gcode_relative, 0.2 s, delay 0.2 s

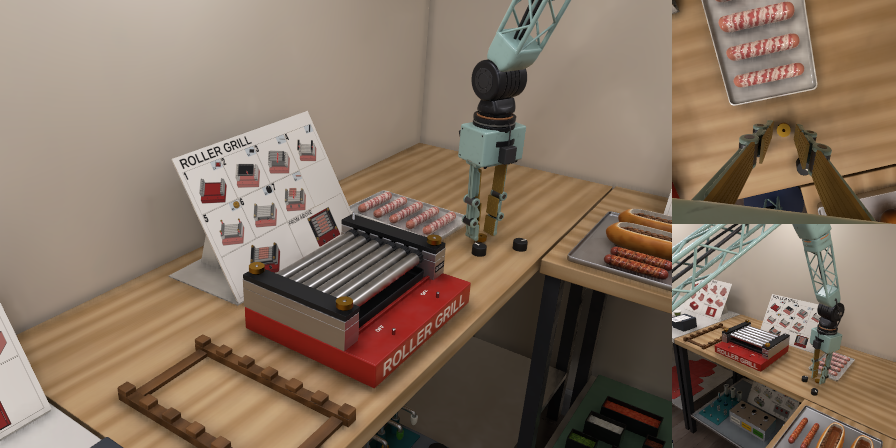R 755 -284 38, 0 0 -100, -38 -92 0, 42. Base. Camera 195 1043 688, 54 -73 -42, -80 -60 1

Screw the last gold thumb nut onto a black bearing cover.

G4 P0
